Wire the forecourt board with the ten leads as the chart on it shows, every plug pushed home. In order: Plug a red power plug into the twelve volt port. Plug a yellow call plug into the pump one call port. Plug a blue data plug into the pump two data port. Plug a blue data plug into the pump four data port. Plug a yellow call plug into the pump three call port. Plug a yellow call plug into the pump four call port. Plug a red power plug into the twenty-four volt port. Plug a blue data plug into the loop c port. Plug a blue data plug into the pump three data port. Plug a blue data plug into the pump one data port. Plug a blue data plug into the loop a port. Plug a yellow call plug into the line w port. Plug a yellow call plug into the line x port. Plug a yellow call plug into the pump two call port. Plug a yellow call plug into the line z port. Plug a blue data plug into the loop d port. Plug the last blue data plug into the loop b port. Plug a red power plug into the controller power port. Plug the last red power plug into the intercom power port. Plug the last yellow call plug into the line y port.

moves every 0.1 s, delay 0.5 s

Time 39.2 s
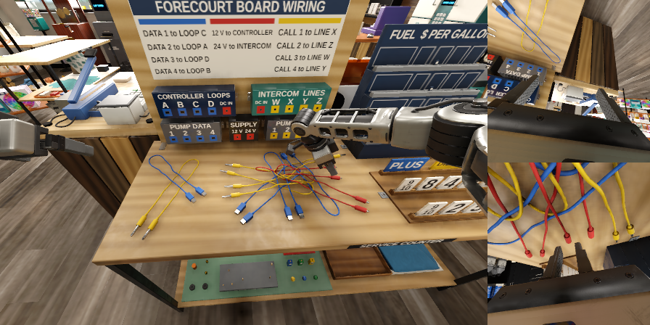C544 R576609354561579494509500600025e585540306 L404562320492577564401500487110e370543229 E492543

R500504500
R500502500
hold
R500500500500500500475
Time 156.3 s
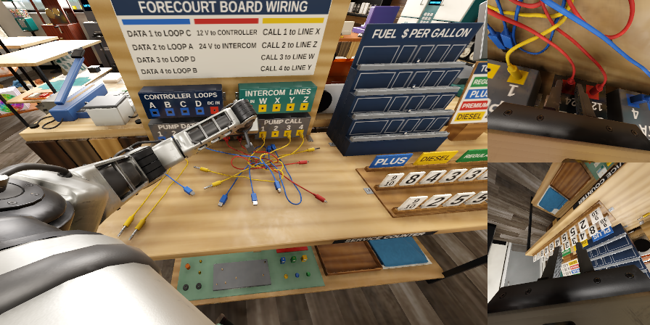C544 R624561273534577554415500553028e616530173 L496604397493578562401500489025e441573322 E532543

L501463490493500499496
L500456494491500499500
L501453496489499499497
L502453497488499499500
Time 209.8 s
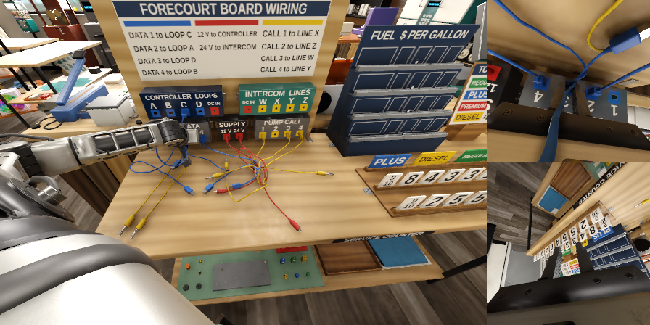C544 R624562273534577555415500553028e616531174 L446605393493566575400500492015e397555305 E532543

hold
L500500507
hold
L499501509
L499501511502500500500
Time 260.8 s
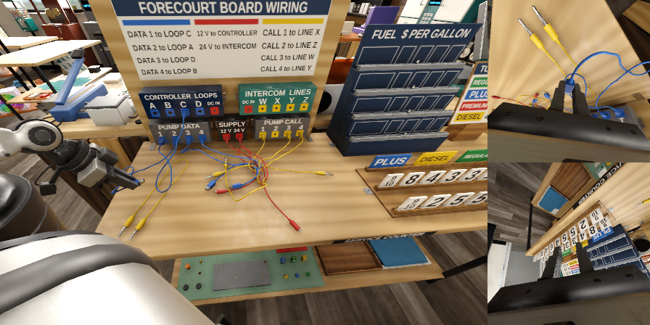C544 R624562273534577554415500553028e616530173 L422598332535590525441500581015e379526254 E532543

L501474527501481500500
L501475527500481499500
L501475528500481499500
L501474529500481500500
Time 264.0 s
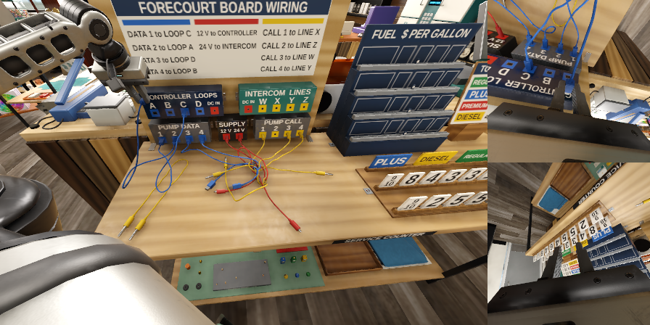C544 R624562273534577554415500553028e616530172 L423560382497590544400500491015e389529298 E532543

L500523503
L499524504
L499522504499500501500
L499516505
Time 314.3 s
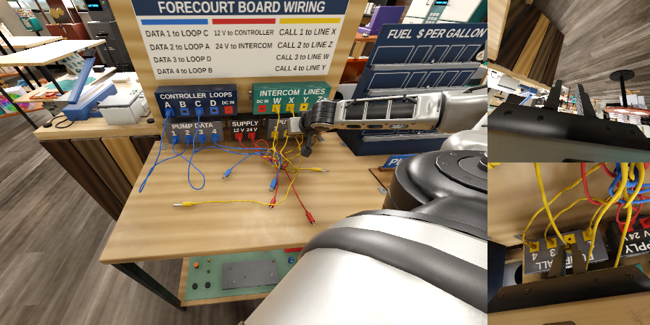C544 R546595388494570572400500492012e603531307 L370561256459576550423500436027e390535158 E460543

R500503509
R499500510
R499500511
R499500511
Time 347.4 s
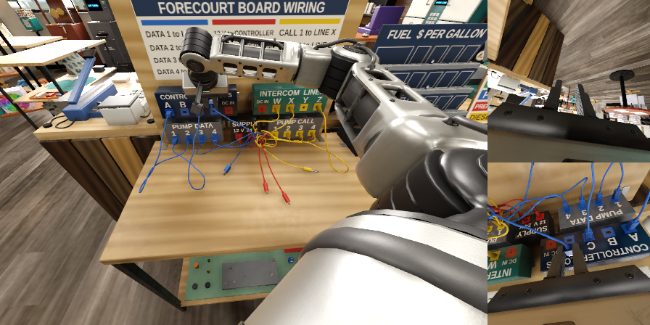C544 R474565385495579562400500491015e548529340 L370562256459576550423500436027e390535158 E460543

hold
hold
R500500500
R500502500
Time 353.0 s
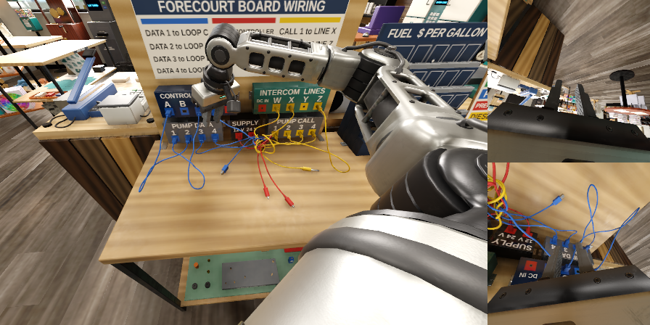C544 R476570365474593526429500429027e560530338 L370561256459576550423500436027e390535158 E460543

R502502482497483493500e495494501
R502503484497483493500e492499502
R503508489498483493500e492503502
R504512494498483494500e495502501
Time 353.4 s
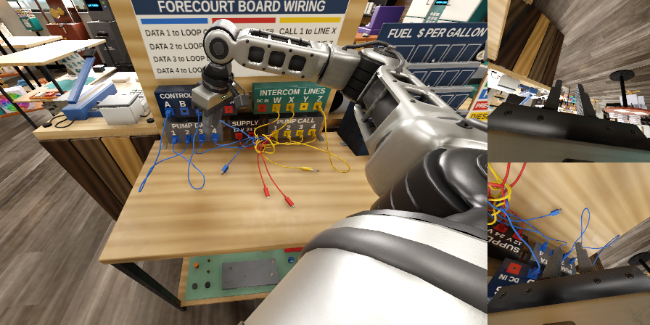C544 R477570356477596514450500413027e560530338 L370561256459576550423500436027e390535158 E460543

R504515497499483494500 Le500500500
R504516499500483493500
R505518500500483493500
R505519500500483493500
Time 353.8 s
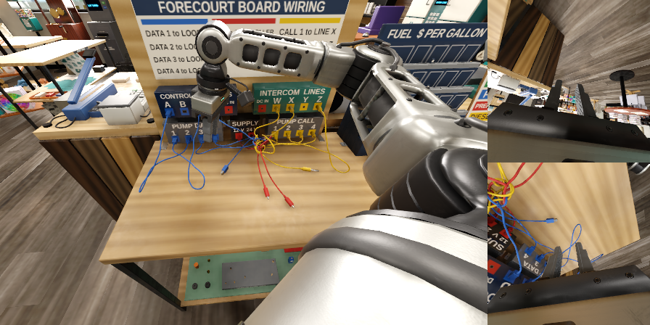C544 R477572349484599504474500403027e557529339 L370562256459576550423500436027e390535158 E460543

R505519500501483493500
R505518501501483493500
R504518501502483494500
R504518501502483494500
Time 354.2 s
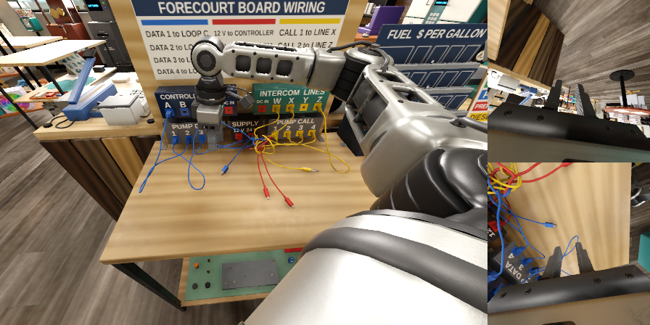C544 R479579348494600500500500400027e555529339 L370562256459576550423500436027e390535158 E460543

R505518501502483494500
R504517502503483494500
R503516505504483494500
R502513509504483494500
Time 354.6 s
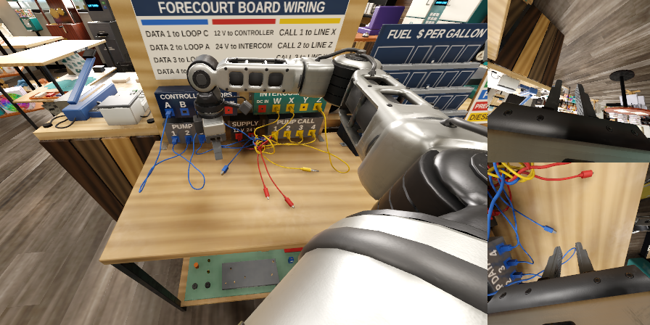C544 R481586348503600500523500403027e551532340 L370562256459576550423500436027e390535158 E460543

R501512512504483494500
R499510514505483495500
R498510516505483496500
R498509517505483496500
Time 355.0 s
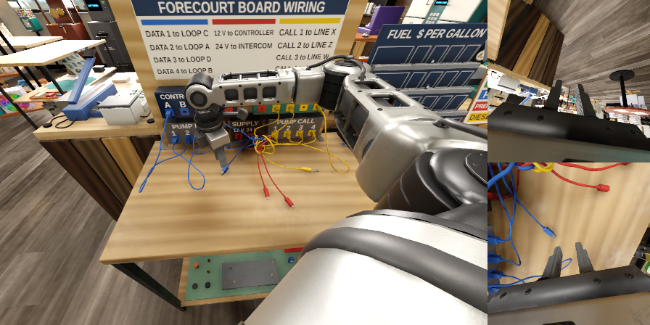C544 R483595349512599507550500414027e549534340 L370562256459576550423500436027e390535158 E460543

R499509516505483496500
R499509515506484496500
R498509512505486497500
R497509507504489498500
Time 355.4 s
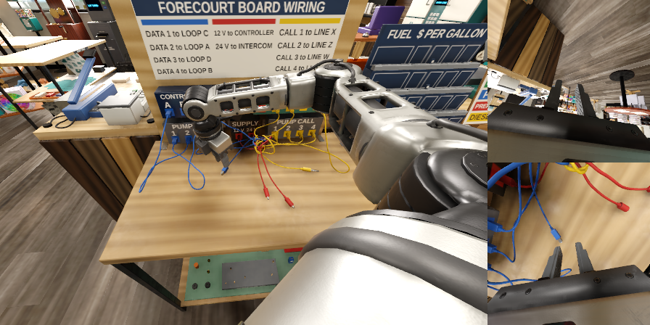C544 R483600354517597517571500429027e545536340 L370562256459576550423500436027e390535158 E460543

R497508502503493499500
R497506498
R498504497500499500500
hold
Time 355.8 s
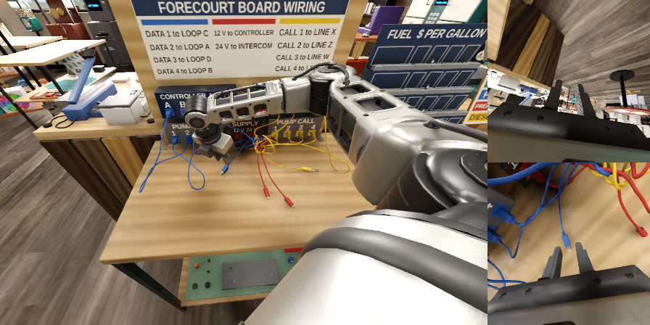C544 R483603361518594528585500447027e544537340 L370562256459576550423500436027e390535158 E460543

hold
R500500500
hold
hold
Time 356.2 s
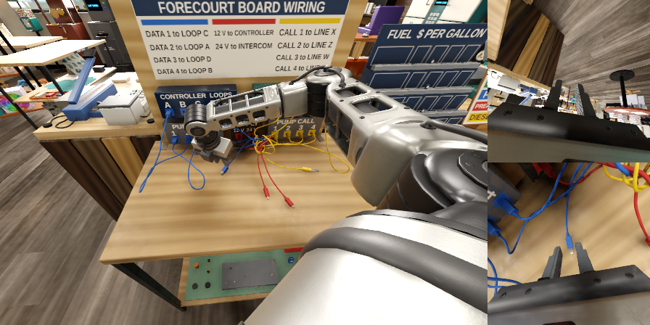C544 R481607362516593533590500457027e542538340 L370562256459576550423500436027e390535158 E460543

hold
R500501500
R500503501
R501508503
R502512505
R503517506
R504519507e498503500
R503515506e498502500
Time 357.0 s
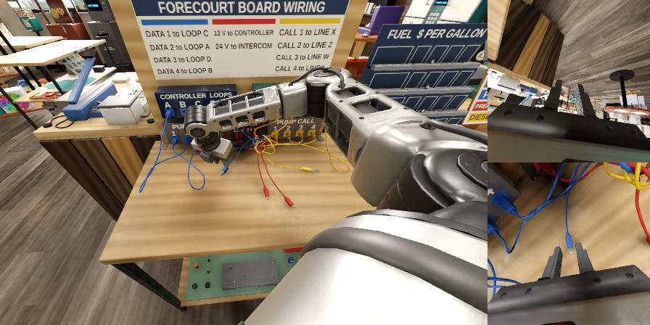C544 R481608362516593533590500457027e542538340 L370562256459576550423500436027e390535158 E460543

R502510504
R501506502
R501503501
hold
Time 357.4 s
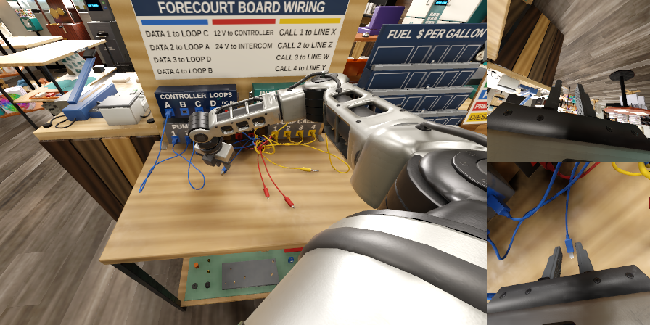C544 R482612364516593533590500457027e542541340 L370562256459576550423500436027e390535158 E460543

R500500500500500500473
hold
hold
hold
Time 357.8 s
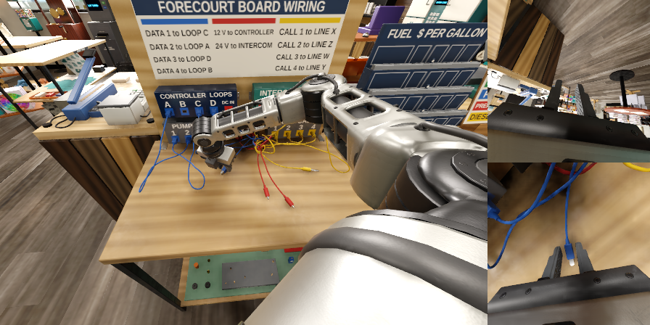C544 R483617366516593533590500457027e542541340 L370561256459576550423500436027e390535158 E460543

hold
hold
R500499499
R499498499
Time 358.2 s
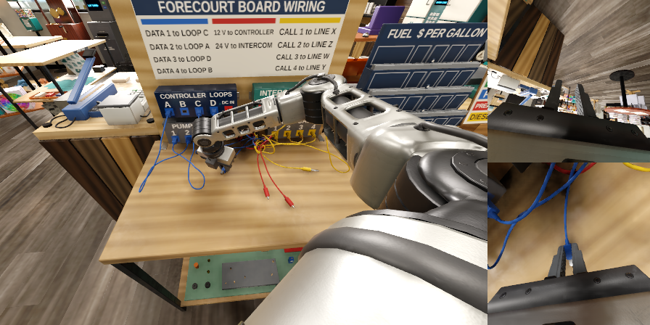C544 R483617366516593533590500457013e542541340 L370561256459576550423500436027e390535158 E460543

R498493496
R497489492500501500500
R496486484500502500500
R494485476500503500500
R492487469500504500500
R491490464500505500500
R489492462500505500500
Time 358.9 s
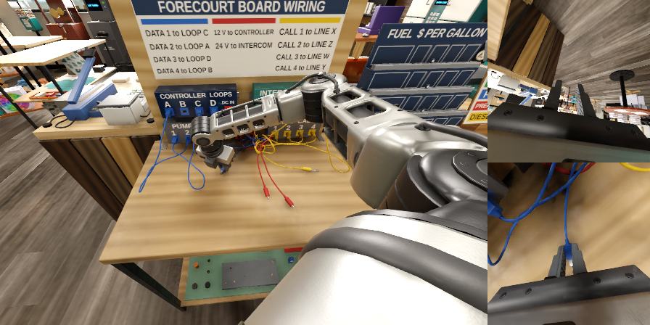C544 R483615364516593533590500457013e542541340 L370561256459576550423500436027e390535158 E460543

R488494463500505500500
R485497464499505500500
R482500465499505500500
R480501466499505500500
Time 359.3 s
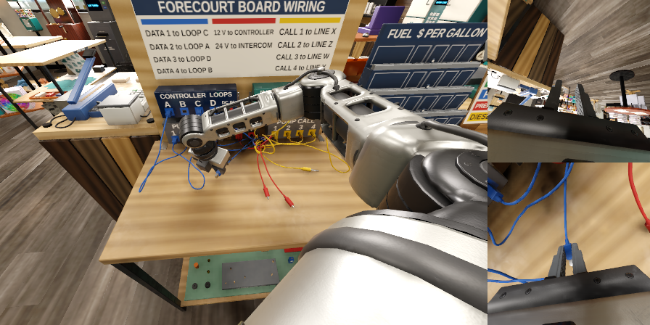C544 R480610353518593533588500452013e540539340 L370561256459576550423500436027e390535158 E460543

R478502467499504500500e469502493
R478502467499504501500
R478503467499504501500
R479505470498503501500
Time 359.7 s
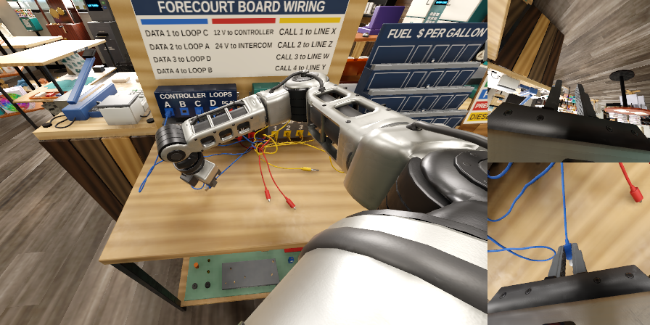C544 R474607337520593532584500446013e532540340 L370561256459576550423500436027e390535158 E460543

R481506474498503502500
R487509482497502503500
R492512489
R494514494496499504500
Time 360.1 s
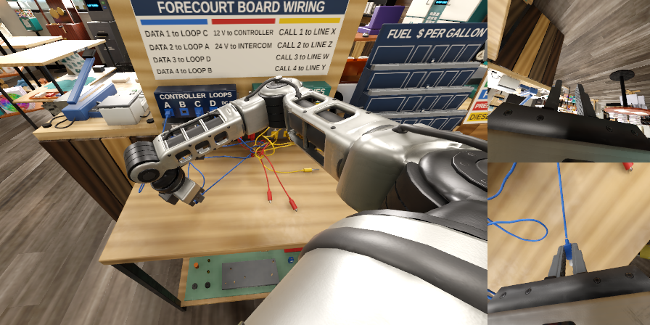C544 R467608325524592531579500439013e519542337 L370561256459576550423500436027e390535158 E460543

R495514496496500504500
R496512496
R495510495
R494506494
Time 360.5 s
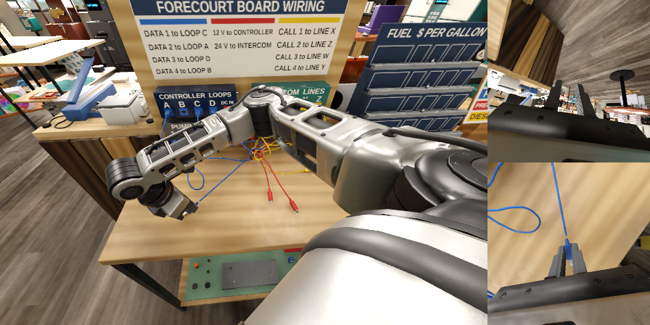C544 R464611320528591531576499435013e511545333 L370561256459577549423500436027e390535158 E460543

R494503493497498503514
hold
hold
hold
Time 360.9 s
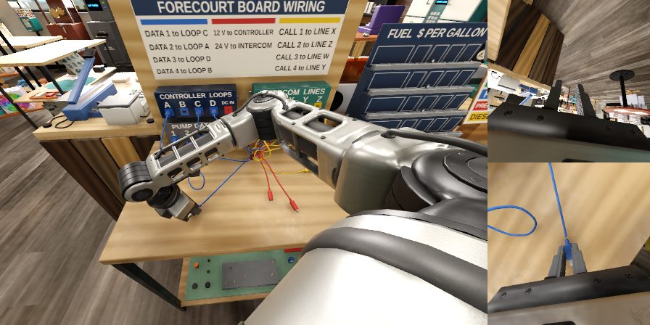C544 R465617321527591530575500434013e513548334 L370561256459576550423500436027e390535158 E460543

R501501502 L501500501
R500500501
R499498500499500501500
R500494500496500503500 L500500500
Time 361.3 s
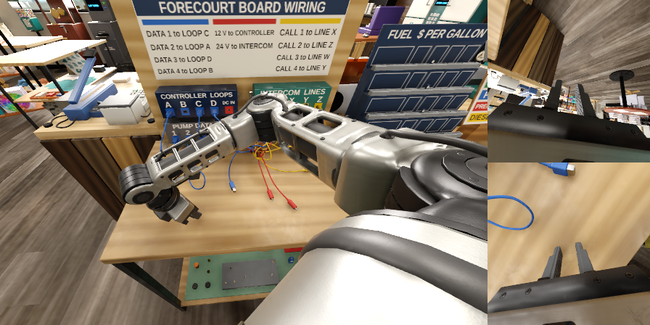C544 R464618320525592529576500435027e514548334 L370562256459576550423500436027e390535158 E460543

R500490501493500505500
R501489502490500508500
R502489502488500510500
R503492503486500512500
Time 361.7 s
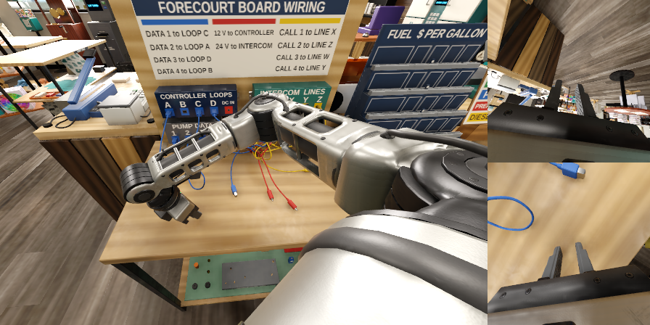C544 R464618320524593528576500435027e514548334 L370562256459576550423500436027e390535158 E460543

R503495504486500512500
R504497505486499512500
R504498504485499512500
R504498505485500512500
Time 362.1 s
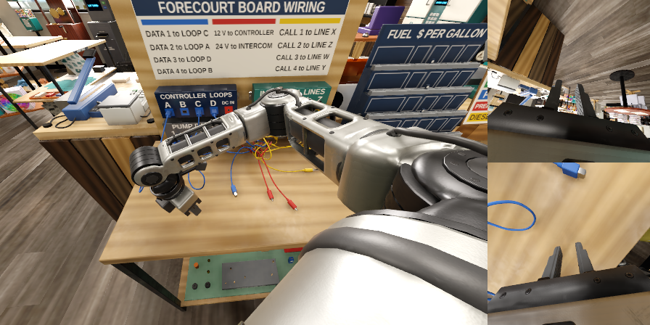C544 R464613321515597517576500435027e520547337 L370562256459576550423500436027e390535158 E460543

R504498505485500512500
R504498505485499512500
R504498505486499512500e524501497
R504498505486500512500e522502496
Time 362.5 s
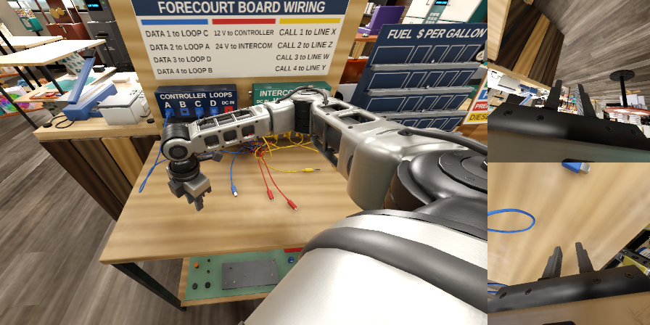C544 R465611322499600498577500436027e536548339 L370562256459576550423500436027e390535158 E460543

R504497505485500512500
R504497505485499512500
R503497505485499512500
R504498504486499511500
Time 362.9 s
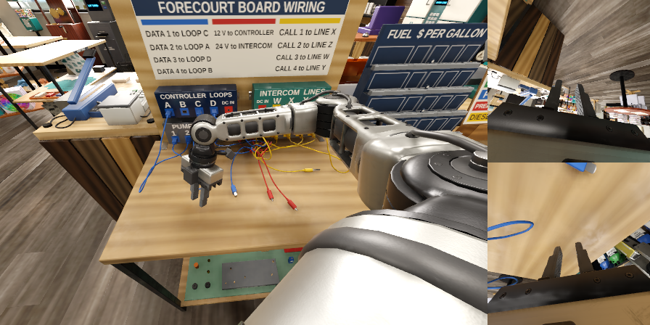C544 R467610324479594473578500437027e549550338 L370562256459576550423500436027e390535158 E460543

R504498504487499510500
R503498503489500509500
R502499503492500507500
R501499502495500504500
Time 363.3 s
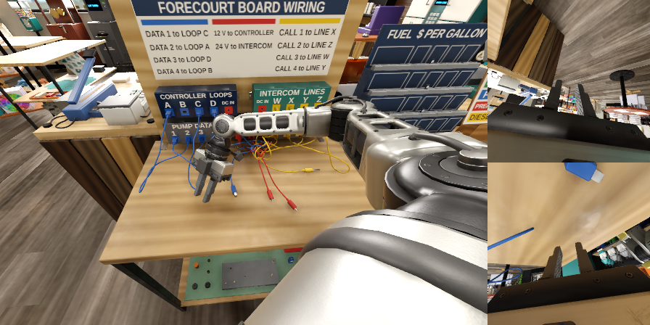C544 R469609327463580454578500437027e558552336 L370562256459576550423500436027e390535158 E460543

R500499500
hold
hold
hold
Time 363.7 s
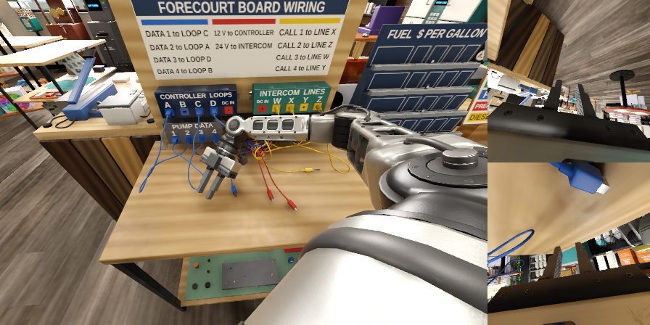C544 R470608328452564440578500438027e561556334 L370562256459576550423500436027e390535158 E460543

hold
hold
R501500500500499500500
R502500500500498500500
R504500500501495499500
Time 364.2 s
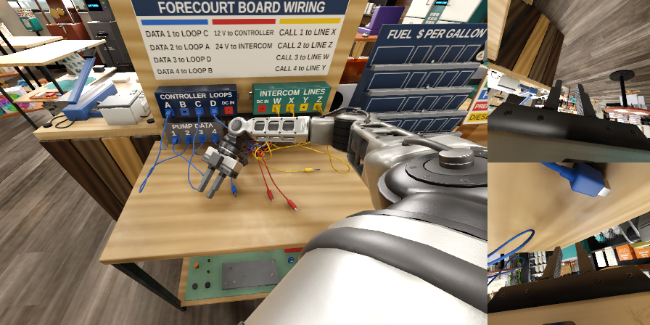C544 R471608329451562438578500438027e561557333 L370562256459576550423500436027e390535158 E460543

R507500500503492498500
R510500501505488497500
R513500502506485497500
R515500501506484497500
R515500501506483497500
R515500501507482497500e490492505
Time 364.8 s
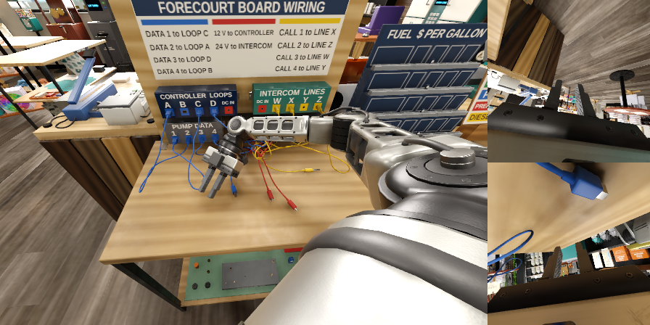C544 R472608328454562437581500441027e561557334 L370562256459576550423500436027e390535158 E460543

R515499502508482497500
R515499504507482498500
R514500506506482499500
R512501511505482500500
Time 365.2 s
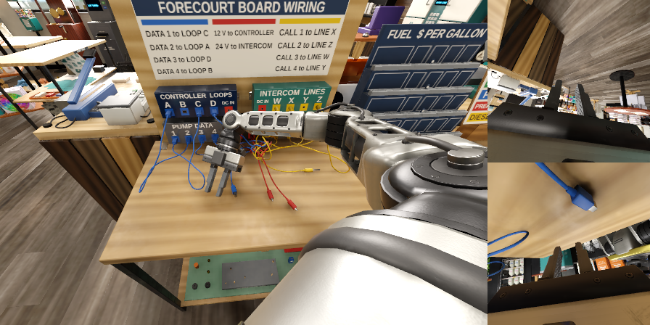C544 R478608329472570434592500462027e558556335 L370562256459576550423500436027e390535158 E460543

R511501517505482500500
R509502521504482500500
R508501522503483500500
R506501519502486500500
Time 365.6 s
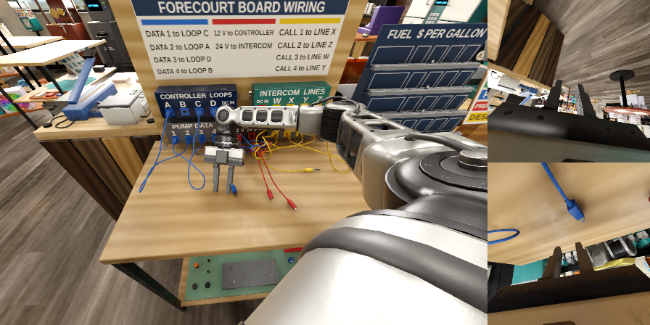C544 R484608330490577437599500485027e554553337 L370562256459576550423500436027e390535158 E460543

R505502515502490500500
R503501509501494500500
R501500504501497500500
hold
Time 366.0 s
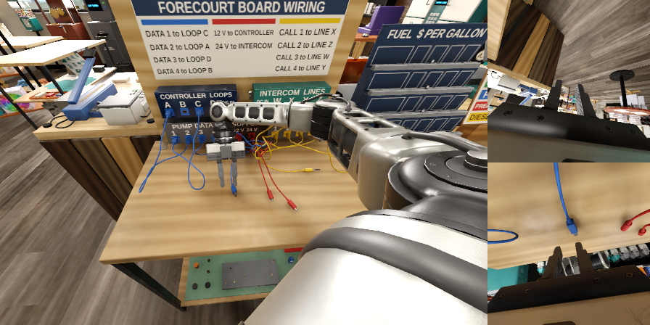C544 R489608338509581443599500515027e549552338 L370562256459576550423500436027e390535158 E460543

hold
hold
hold
hold
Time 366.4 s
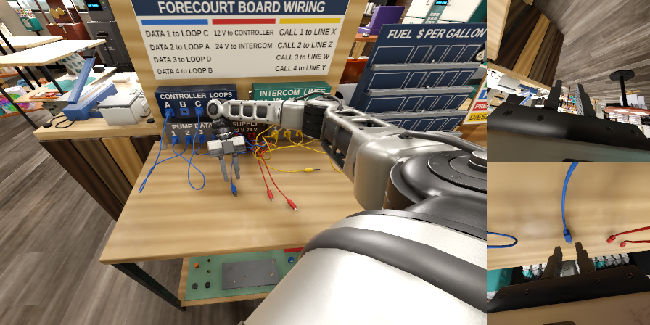C544 R491609343516582446596500528027e544551338 L370562256459576550423500436027e390535158 E460543

R500501499
R501503499
R501506497
R502510495
R502513495
R501515496
R501513497
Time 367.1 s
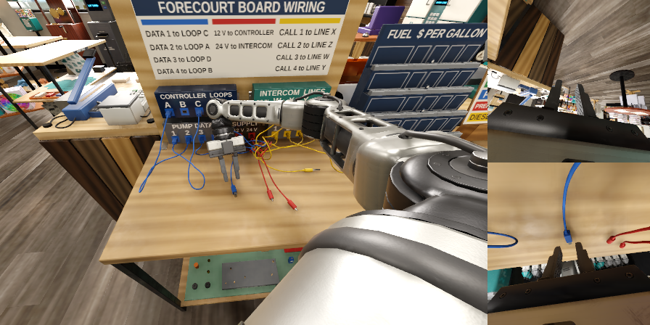C544 R491609343516583447596500529027e544551338 L370562256459576550423500436027e390535158 E460543

R501509498e499500500
R500505499
R499502500
hold
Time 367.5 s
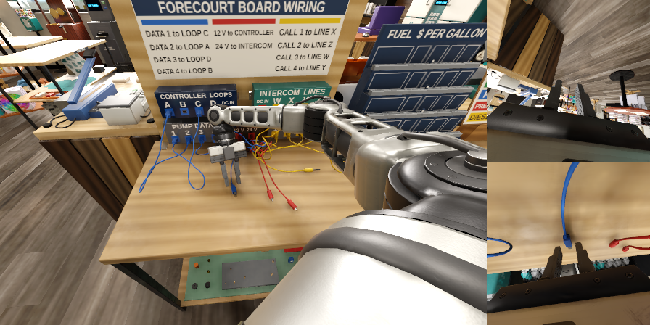C544 R491613342516583447596499529027e545553338 L370562256459576550423500436027e390535158 E460543

hold
R501500500500500500497
R500500500500500500496
R500500500
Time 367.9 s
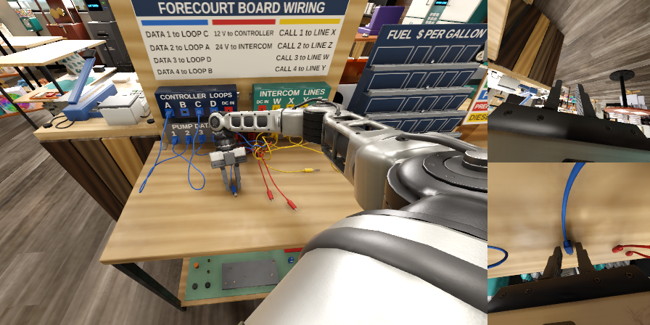C544 R492617341516583446596499529027e544554338 L370562256459576550423500436027e390535158 E460543

R500500500500500500497
hold
R500500500500500500497
hold
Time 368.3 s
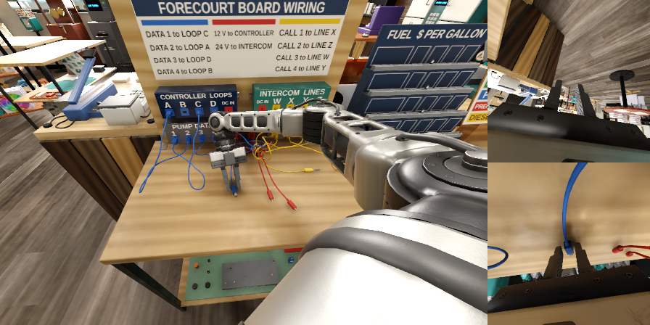C544 R492617341516583446596499529024e544554337 L370562256459576550423500436027e390535158 E460543

R500500500500500500497
hold
R500500500500500500497
hold
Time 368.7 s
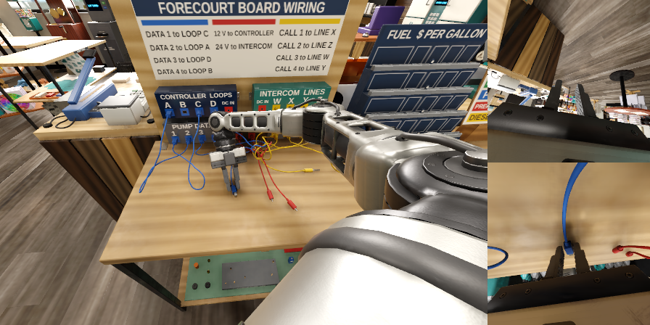C544 R492617341516583446596499529017e544554337 L370562256459576550423500436027e390535158 E460543

hold
R500500500500500500496
R500500500500500500508
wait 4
R500499500500501500500
R499498499500502500500
R498497496500505500500
R496495493500508500500
R494494491500512500500
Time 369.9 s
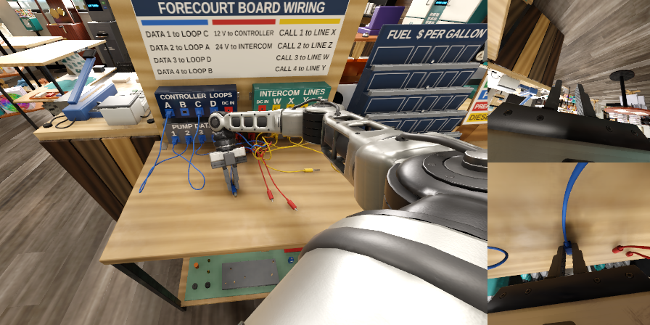C544 R492617341516583446596499529014e544554337 L370562256459576550423500436027e390535158 E460543

R492495489499516500500
R490497488499518501500
R489498488500518501500
R489499487500518500500
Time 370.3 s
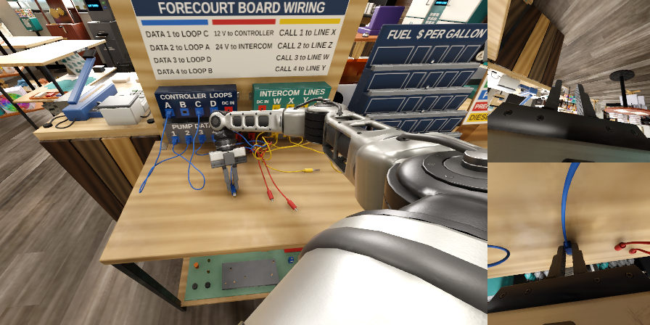C544 R491617340514583446597499525014e545554337 L370562256459576550423500436027e390535158 E460543

R489500488500519500500
R489500489500519500500
R490500490499519500500
R490500492499519500500e512497498
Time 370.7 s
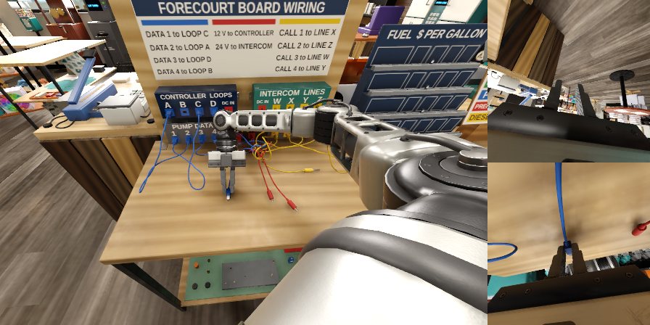C544 R487614335500583444600500500014e551554337 L370562256459576550423500436027e390535158 E460543

R489500493500518500500
R489500494500518500500
R489501494500518500500
R490502495500518500500
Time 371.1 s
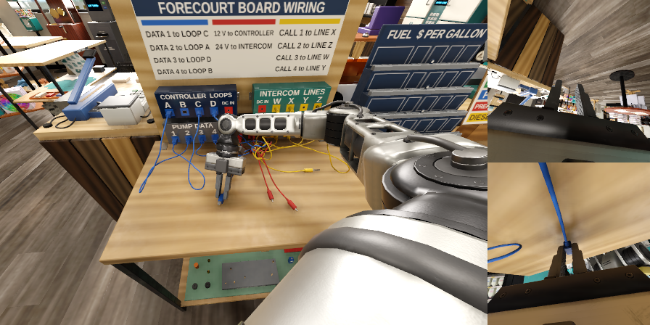C544 R483614330486583446597500475014e557555336 L370562256459576550423500436027e390535158 E460543

R490502495500518501500
R491503495500516501500
R493504496500513500500
R495505497500509500500
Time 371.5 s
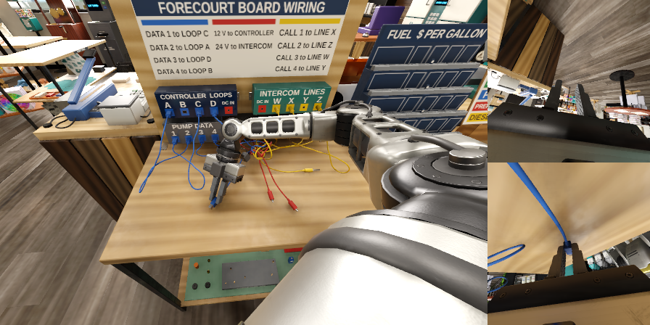C544 R478614327470583452584499446014e562554335 L370562256459576550423500436027e390535158 E460543

R497505498499505500500
R498504498499502500500
hold
R499501498498500503500
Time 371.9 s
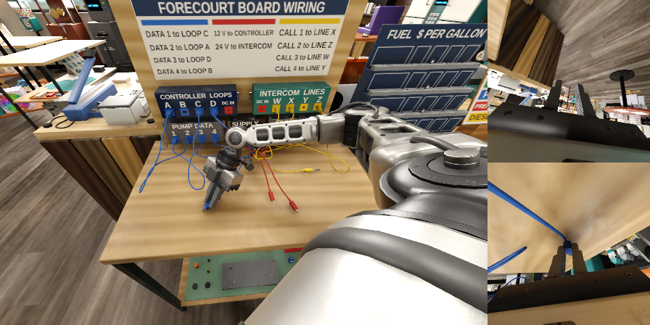C544 R473615325459583462568500427014e565554333 L370562256459576550423500436027e390535158 E460543

R499501498495500506500
R499501499493500508500
R499502499493500509500
R499502499492500510500
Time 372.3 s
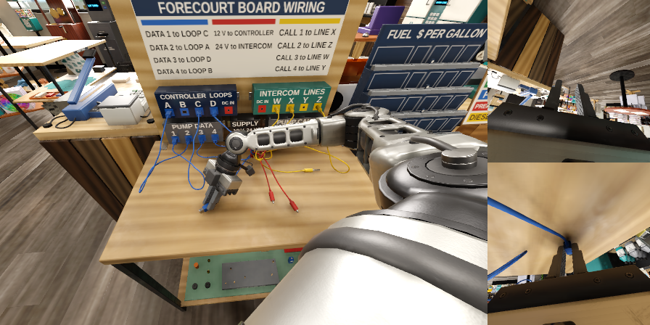C544 R472617325456583465563500422014e566555333 L370562256459576550423500436027e390535158 E460543

R499502499492499510500
R500503499493499508500
R499503499495500506500e501504498
R499503498497500503500
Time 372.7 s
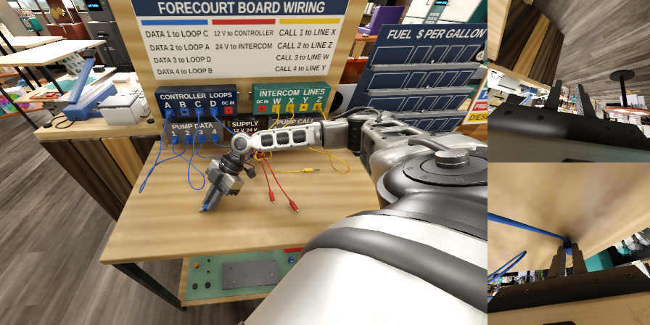C544 R472617324449575459562500422014e568556332 L370562256459576550423500436027e390535158 E460543

R500503499499499501508
hold
hold
R500503499500500500500
